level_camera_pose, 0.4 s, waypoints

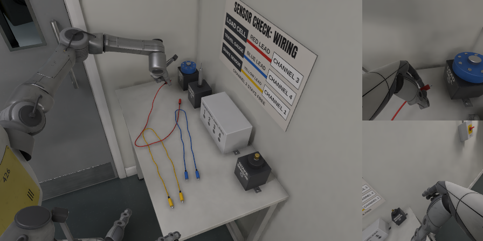R -68 565 238, 41 50 76, 87 5 -50, 104, tips 9 -10 133, 25 112 135, 7 113 135, -11 113 131. L -71 825 1085, 40 91 12, 58 -15 -80, 1, tips 18 -39 122, 19 -62 123, 7 -49 68, -11 -46 61. Camera 894, 0 71 70, 100 0 0
R483641310541550576587505450104t500500500i500500500m500500500r500500500 L482706521540591512558485420001t500500500i500500500m500500500r500500500

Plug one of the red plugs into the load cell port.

L485710530547588496533478408000t500491497i501508497r500501500
